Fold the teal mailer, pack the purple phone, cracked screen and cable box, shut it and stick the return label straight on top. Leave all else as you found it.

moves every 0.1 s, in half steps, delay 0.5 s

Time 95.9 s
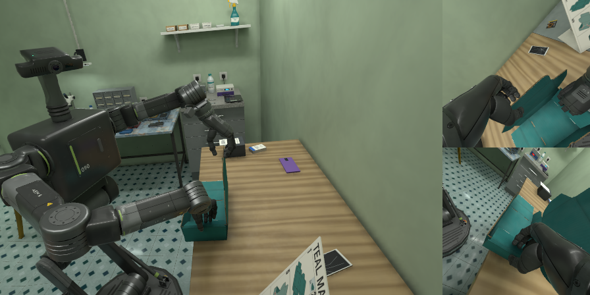C526 R472657413500600500504500600025t516528624i521568625m504569625r487567621l473567609e409598350 L492603444485599503403484517022t515470623i520432625m505433625r488435621l472432609e458572522

L488564558500498506500t500518499i500486500m500483500r500482500l500487494
L483574555500498506500t500513498i500491499m500488500r500490500
Ri500502500 L480580553501496504500i500495499r500493500l500494497e480536555
L477584553501496504500i500497499e477532553
L477584553500498506500
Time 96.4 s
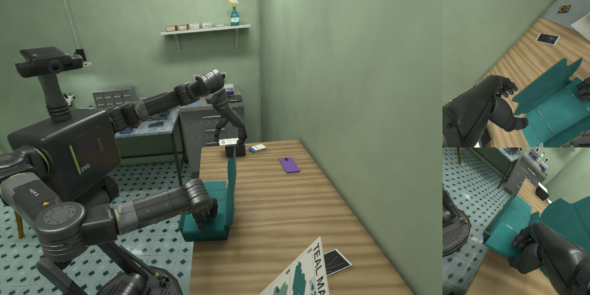C526 R472654410500600500504500600023t515527624i521565625m504566625r487566622l473568609e408597349 L499603461470595502405470509073t515496625i521408626m504409626r488409622l472407608e456571529

L475584554500498506500
L475586554500498506500
L477584553501498504500
L477582550501498504500
Ri500502501 L477582550501496504500
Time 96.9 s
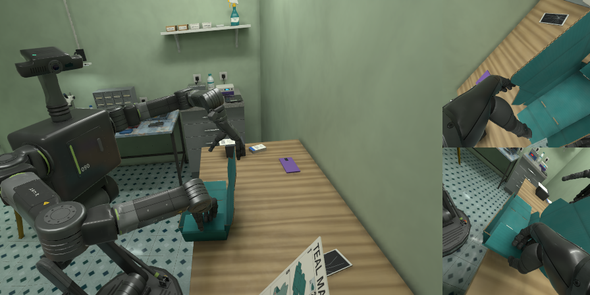C526 R472654411500600500504500600024t515527624i521566625m504566625r487566622l473568609e408597349 L494623475466594502406466507096t515512623i521395624m504394626r487393622l472397603e451581543

L477584553500496506500
L481570546
L488536524
L494508506501500501500
hold
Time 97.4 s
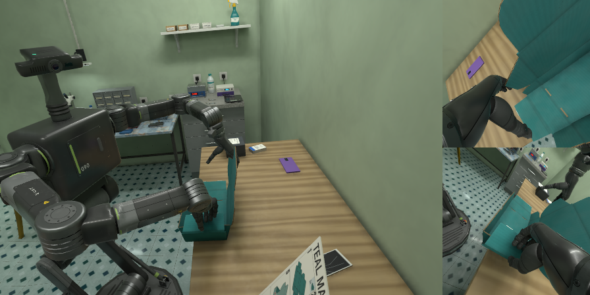C526 R472654411500600500504500600024t515527624i521566625m504566625r487566622l473568609e408596349 L489645488462592502408462505096t515512623i521396625m504394626r487393622l472396602e443590555

hold
hold
hold
hold
hold
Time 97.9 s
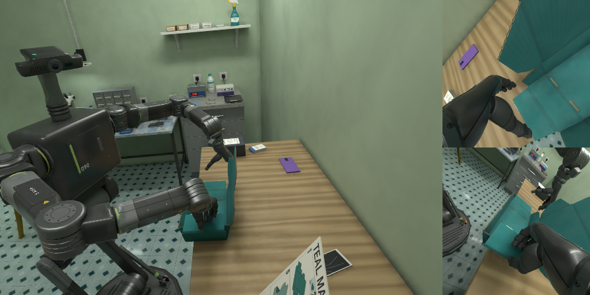C526 R472654411500600500504500600024t515527624i521566625m504566625r487566622l473568609e408596349 L486657496459591501409459503096t515512623i521396625m504394626r487393622l472396602e438594561

hold
Ri500501500
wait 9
Ri501501501
hold
hold
hold
hold
Ri500502500
hold
hold
hold
Ri500501500
hold
hold
R493506499
R489512500499498499500
R487520499i500502501
R491528497
R493536496
R493542493i500506502e504512504
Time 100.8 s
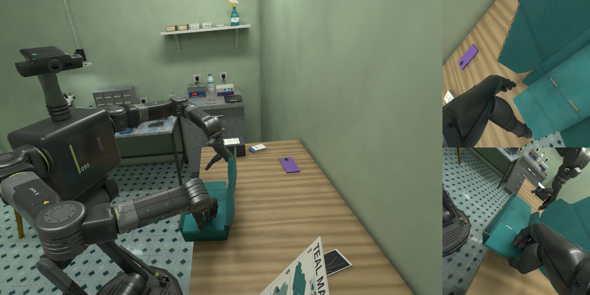C526 R472654411500600500504500600024t515527624i521566625m504566625r487566622l473568609e408596349 L486657496459591502409459503096t515512623i521396625m504394626r487393622l472396602e438594561

R493542493i500508503m500503502 Le500492503
Ri501509503
Ri501511504m500505503
Ri501512504m500506503 L501500496500500500500
Ri501513504
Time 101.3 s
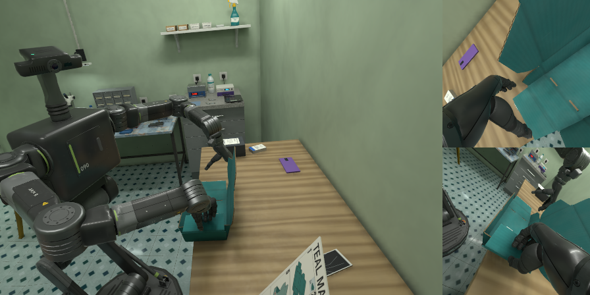C526 R472654412501600502503498600021t515527624i520562624m504564624r487566622l473568609e408598349 L486656496459591502409459503096t515512623i521396625m504394626r487393622l472396602e438594561

R493542490i501514504m500506503
Ri502514504m500506503
Ri502514503
Ri502513503m500504502
hold
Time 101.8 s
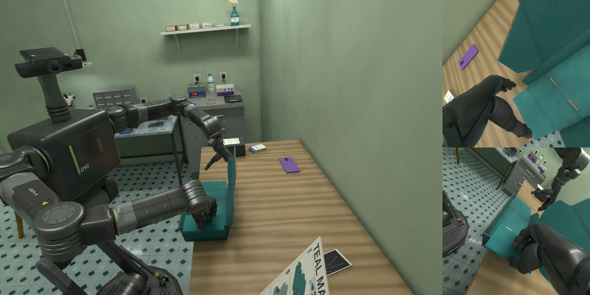C526 R472654412501600503503497600021t515527624i520562624m504564624r487566622l473568609e408597348 L486656496460591501409459503096t515512623i521396625m504394626r487393622l472396602e439593561

Ri501505501m500497500
Ri501501500m500494500
Ri499493499m500495501
Ri499491498m500495501
Ri499490497m500495501
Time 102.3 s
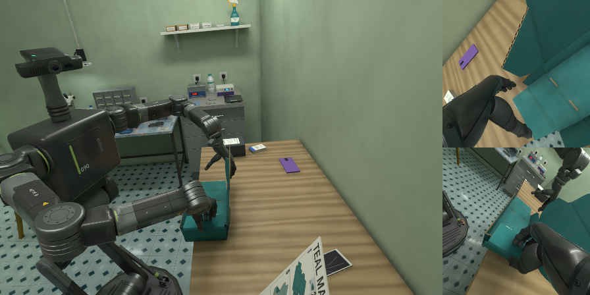C526 R472655412501600503503497600031t515527624i521573627m504574627r487566622l473568609e408598348 L486657496459591501409459503096t515512623i521396625m504394626r487393622l472396602e439593561

Ri499490497m501496501
Rt500504499i499490498m501499500r500497500l500497500
Rt501507499i499492499r500495500l500495500
hold
L499498499
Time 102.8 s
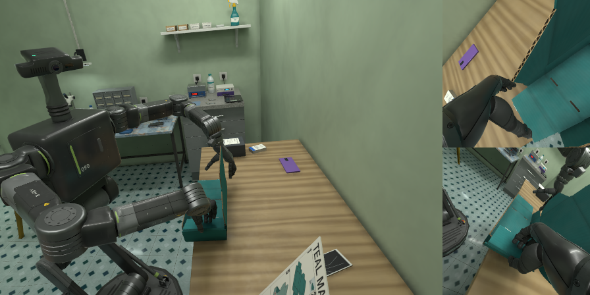C526 R472657412501600502503498600029t515527624i522573627m503568625r487566622l473568609e408598348 L486656496459591501409459503096t515512623i521396625m504394626r487393622l472396602e439593561

hold
hold
hold
hold
hold
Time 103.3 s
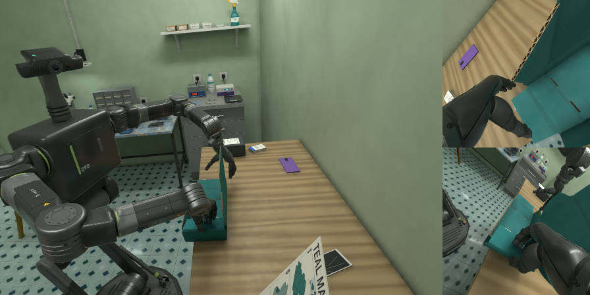C526 R472657412501600502503498600026t515529624i521571626m504568625r487562622l473564609e408598348 L486657496459591501409459504096t515512623i521396625m504394626r487393622l472396602e439593561

hold
hold
hold
hold
hold
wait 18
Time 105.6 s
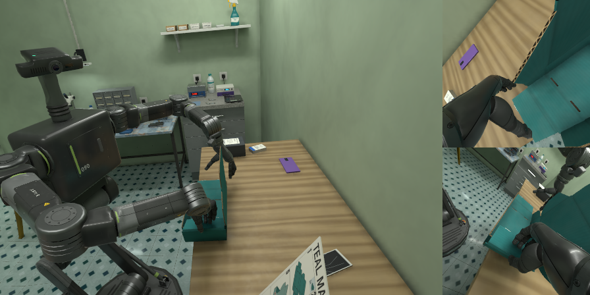C526 R472657412501600502503498600026t515529624i521571626m504568625r487561622l473563609e408598348 L486656496459591501409459503096t515512623i521396625m504394626r487393622l472396602e438593561

hold
hold
hold
hold
hold
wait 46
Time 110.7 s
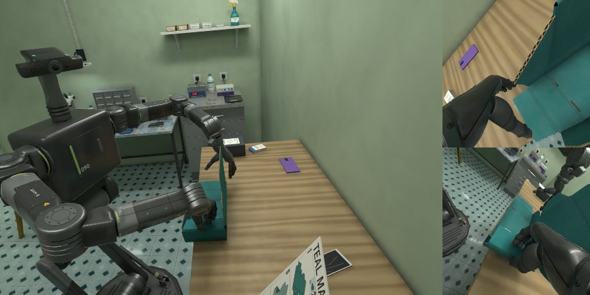C526 R471657412501600502503498600026t515529624i521571626m504568625r487561622l473563609e408598348 L486656496459591501409459503096t515512623i521396625m504394626r487393622l472396602e438593561

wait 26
L497498497500502500500t500498501i500501500r500501500
L483494500499514496500t500488502i500506501m500506500r500506500l500504502
L465490505496528493500t500483502i500511501m500511500r500512500l500509504
L453490508494536489500m500511500r500511500l500507504
L453490508493538490500t500491499i500504498m500511499r500511500l500502501
L455488506493538490500t500492500i500506499m500511500r500511500l500501501
L456488505493538490500t500496500i500509500m500511500r500511500l500506503
L459488499493538490500t500496500i500504500m500505500r500504500l501507503
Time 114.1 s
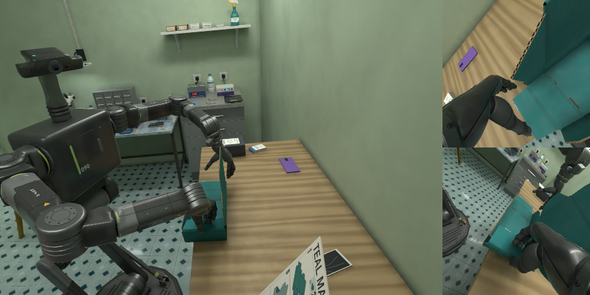C526 R472657412501600502503498600026t515529624i521571626m504568625r487561622l473563609e408598348 L484656496461592503408461509090t515505625i521403627m504397626r487397622l472399604e438593562

L463490495494538492500i500503500m500504500r500503500l501509502
L467490488494536492500m500501500l500507501
L471492481493536490500t501484498i500509499m500506499
L477492472493538490500t500500499i500502500m500501500
L482492466496538490500t500503500
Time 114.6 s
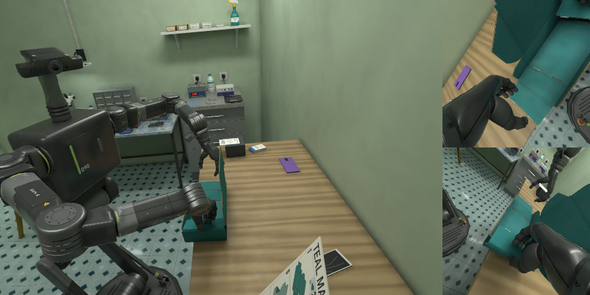C526 R471657412501600502503498600026t515529624i521571626m504568625r487561622l473563609e408598348 L473654499472596509414471541060t515491625i521415626m504415625r487415622l472407608e427591571

L488492461496538490500
L492494453493538490500m500499500
L496496446493536490500
L499496441493536490500
L505494435493538490500e539504471
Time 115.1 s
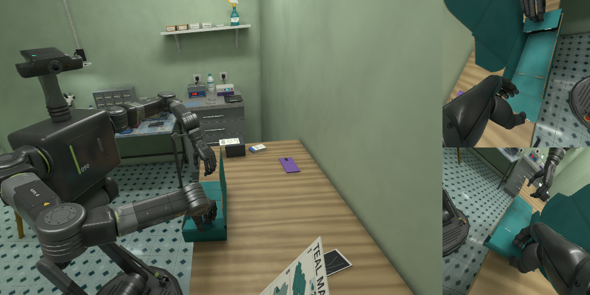C526 R471657412501600502503498600026t515529624i521571626m504568625r487561622l473563609e408598348 L466652495484598511430481569048t515483624i521420625m504420625r488417622l472415609e421591575

L507494432493538490500e542502468
L507496432494536492500
L506498431494536492500
L507496432494536489500
L506500433494538489500
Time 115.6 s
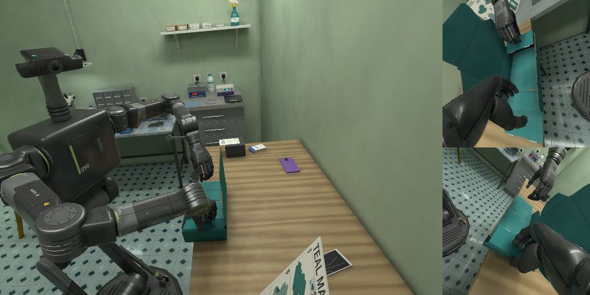C526 R471657412501600502503498600026t515529624i521571626m504568625r487561622l473563609e408598348 L465651482496600509455490589055t515488624i521418626m504418625r488417622l472415609e426592572

L505514443494532492500
L503534453494526494500
L504566470496514496500
L503588486
L499590496e503530489
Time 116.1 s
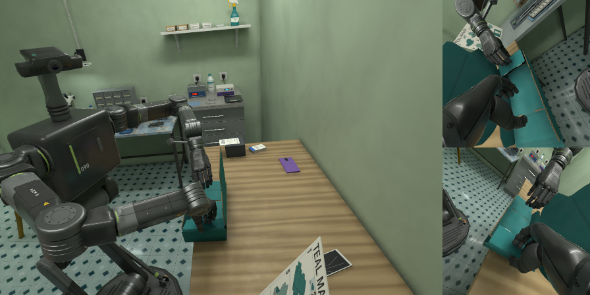C526 R471657412501600502503498600026t515529624i521571626m504568625r487561622l473563609e408598349 L467650465506600503486498599055t515488624i521418626m504418625r488417622l472415609e437594562

L499572499
L500554497
Ri500491498 L499542499
R496516490t500502499i500492498m500499500r500502500l499502501 L501522499
R496512490493498502500t500498500i500496499m500501500r500506500l499507501 L499520501
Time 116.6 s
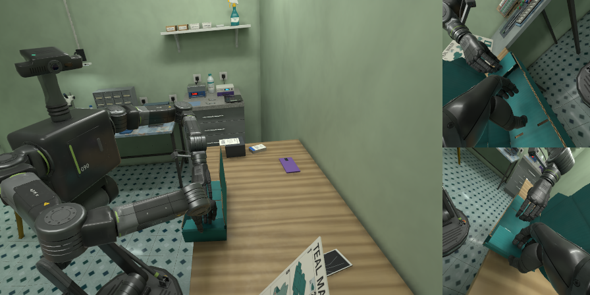C526 R471657412501600502503498600026t515529624i521571626m504568625r487561622l473563609e408598349 L468665457510599499501501600055t515488624i521418626m504418625r488417622l472415609e443601554

R496508490t500494501i500501500m500503501r500510500l500510500
R496504493494498503500t501493501 Li501500500
R496504493499498501500t500493501i501502500m500504501r500506500l500506500 Lt499498501
R497504497506498500500t500497500r500502500l500502500 Li501499500
R499508499518498501500t500498500i501502500m500504501r500502500l500502500 Lt499497501
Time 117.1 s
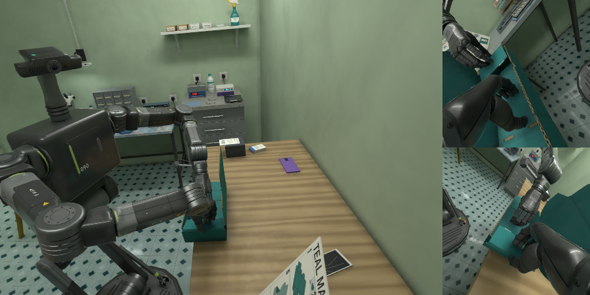C526 R471657412501600501503499600025t514529624i521570626m504569625r487562622l472565609e408598349 L468673457511599498501502600057t515490624i520418626m504418625r488417622l472415609e443605552

R500512500530500501500i500501500 L499520504500502500500
R500514500535500501500t500499500m500504501 Lt499496500
R501516501534500499500t500499500r500501500 Lt498496500
R502514507523500500500
R500512514m501501500
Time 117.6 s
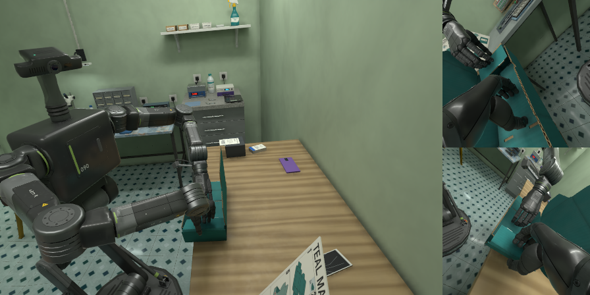C526 R470657411501600503502497600036t515521625i521573626m504572625r487572622l473575609e408598348 L468673456511599499501501600057t516490625i521419625m504418625r488417622l472415609e443605552

R502512521493500502500m501500500 Lt498495500i501498500
R500514523480500500500m500499500r500499500 Lt497495500
R502514521469500501500i500499500m500498500e527462518
R502516516466500501500t501507498i500496499r500496500l500497500
R503516508475500500500t501509498i500495499m500498499r500495500l500495500
